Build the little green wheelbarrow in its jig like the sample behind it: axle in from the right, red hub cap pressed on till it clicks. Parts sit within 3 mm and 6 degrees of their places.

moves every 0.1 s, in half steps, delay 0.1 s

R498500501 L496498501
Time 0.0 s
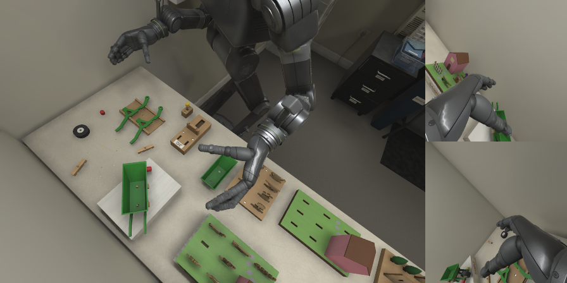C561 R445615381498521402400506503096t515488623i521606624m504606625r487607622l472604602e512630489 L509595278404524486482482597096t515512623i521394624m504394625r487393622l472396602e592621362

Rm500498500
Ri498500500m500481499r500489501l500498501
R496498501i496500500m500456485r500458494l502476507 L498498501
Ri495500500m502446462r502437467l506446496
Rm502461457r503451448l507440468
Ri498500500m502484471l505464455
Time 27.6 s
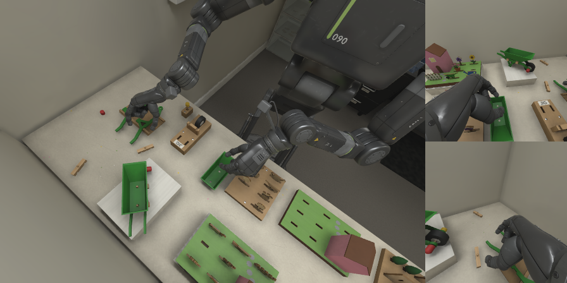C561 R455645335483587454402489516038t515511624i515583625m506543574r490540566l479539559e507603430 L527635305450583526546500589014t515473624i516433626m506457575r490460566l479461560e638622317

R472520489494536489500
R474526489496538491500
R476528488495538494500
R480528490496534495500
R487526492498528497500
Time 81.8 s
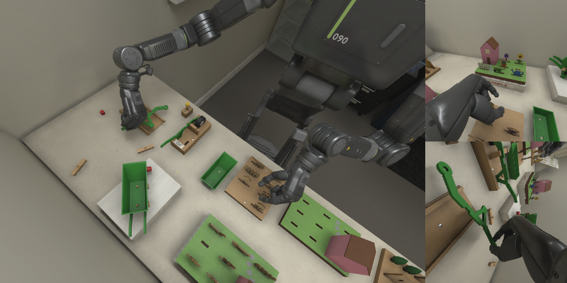C561 R445648337443575468572528437000t515536624i517556626m507544566r490541558l479540553e505606421 L554637282444583503505500600014t515473624i516433626m506457575r490460566l479461560e657623318

R547460472526498531500
R547464472526498531500t502511497m500501498r500501498
R545466473525498529500l500501499e494502485
R546470475526498528500e493506475
R546472475527498529500e493506468
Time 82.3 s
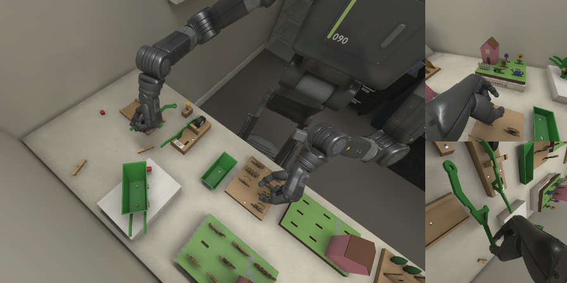C561 R456640331425563482562558447000t515536624i516556625m507545563r490542556l478542551e504605419 L554637282444583503505500600014t515473624i516433626m506457575r490460566l479461560e657624318

R546474475526498531500e494506462
R548474474526498531500e496510455
R549478473527498529500
R549480473527498529500
R549484473526498531500
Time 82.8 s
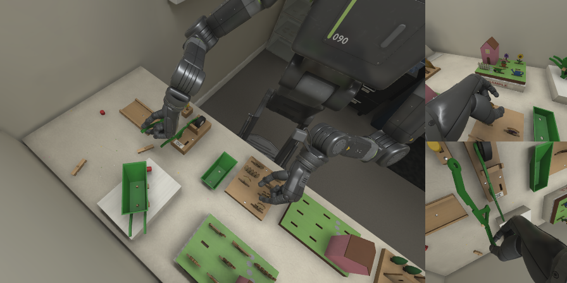C561 R467633325411544493544583465000t515536624i516556625m507545563r490542556l478542551e503608408 L554637282444583503505500600014t515473624i516433626m506457575r490460566l479461560e657624318

R552488473526498531500
R557494472526498531500
R557502472527498529500
R554514472526498531500
R548530474525498529500
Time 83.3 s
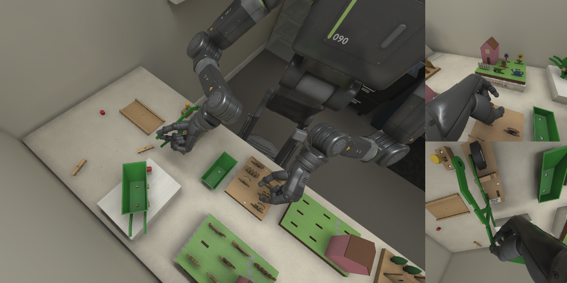C561 R480632319402520499520597485000t515536624i516556625m507545563r490542556l478542551e507611392 L554637282444583503505500600014t515473624i516433626m506457575r490460566l479461560e657624318

R542542479523498527500
R532548486521498524500
R520542493516498518500
R510532497510500510500
R503518500504500505500
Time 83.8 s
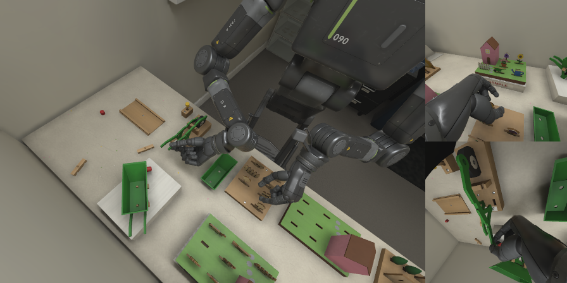C561 R487642316400501499501600501000t515536624i516556625m507545563r490542556l478542551e513615384 L554637282444583503505500600014t515473624i516433626m506457575r490460566l479461560e657624318

hold
hold
hold
R500500500496500498500
R500502500492500499500
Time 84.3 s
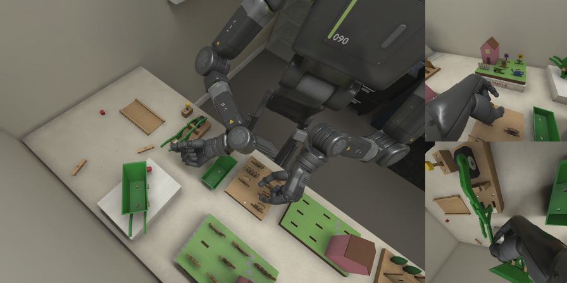C561 R487643316400501499501600500000t515536624i516556625m507545563r490542556l478542551e513615385 L554637282444583503505500600014t515473624i516433626m506457575r490460566l479461560e657624318

R498504501489500498500
R498504501489500498500
R498504501492500499500
R501506502
R500508500
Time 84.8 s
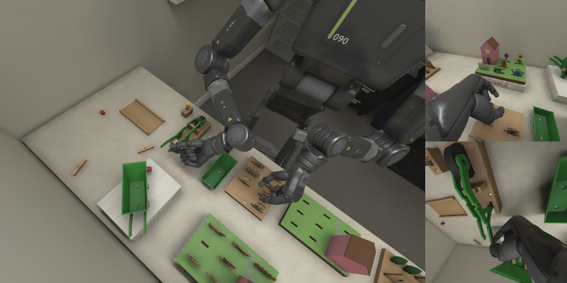C561 R486644316400502499502600493000t515536624i516556625m507545563r490542556l478542551e513615387 L554637282444583503505500600014t515473624i516433626m506457575r490460566l479461560e657624318

R502512499
R502514499
R503516500
R501512502
R501508502
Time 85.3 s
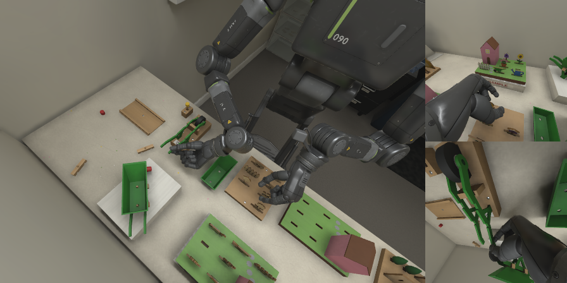C561 R486648316400502499502600493000t515536624i516556625m507545563r490542556l478542551e514616387 L554637282444583503505500600014t515473624i516433626m506457575r490460566l479461560e657624318

hold
R503500500
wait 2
R500498500
Rt501505498i501494498
R503498500t499500500i500499500
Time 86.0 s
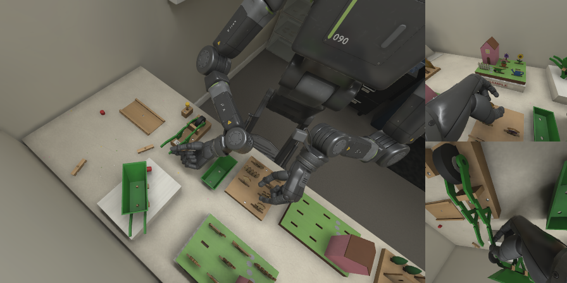C561 R486649316400502499502600493000t515536624i516556625m507545563r490542556l478542551e514616387 L554637282444583503505500600014t515473624i516433626m506457575r490460566l479461560e657624318

Rt500499500i500501500
Rt500499500i500502500
Rt501498500i500502500
Rt500497500i499503500
Rt500494500i499507500m500498503r500500503l501498502
